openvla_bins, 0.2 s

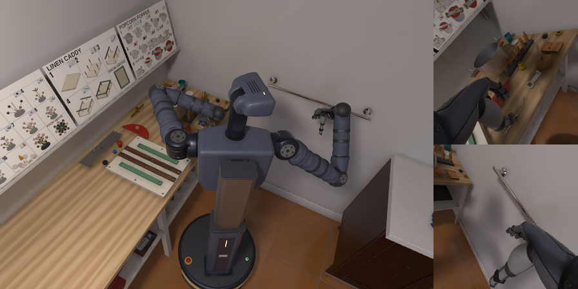R 543 -106 1439, -7 66 75, -5 -75 66, 96, tips 15 -12 123, 21 106 124, 4 106 125, -13 107 122, -28 104 102. L -54 -101 1555, -7 66 75, 59 63 -50, 34, tips 15 -23 124, 23 -72 125, 6 -72 125, -10 -41 66, -21 -39 59. Base. Camera 2090, 7 -66 -75

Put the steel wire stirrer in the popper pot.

128 128 128 128 128 128 255 128 128 128 128 128 128 128 128 128 128 128 128 128 128 128 107 147 131 129 117 116 107 128 128 128 128 127 128 128 127 128 128 128 128 128 128 129 128 128 128
